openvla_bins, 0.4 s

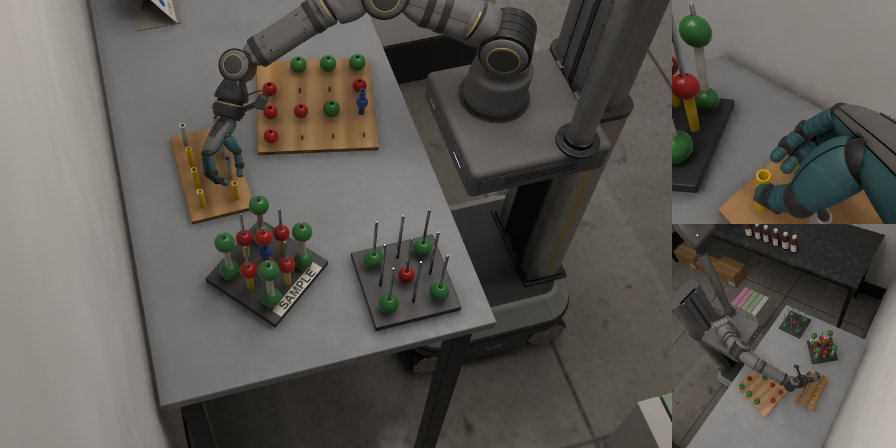R -208 -95 1731, 34 85 41, -82 48 -32, 22, tips 13 22 105, 18 57 105, 3 56 105. Base. Camera 1484, 1 -54 -84

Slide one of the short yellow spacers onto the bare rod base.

131 135 132 128 128 128 36 128 132 128 128 124 128 128 124 128 128 128 128
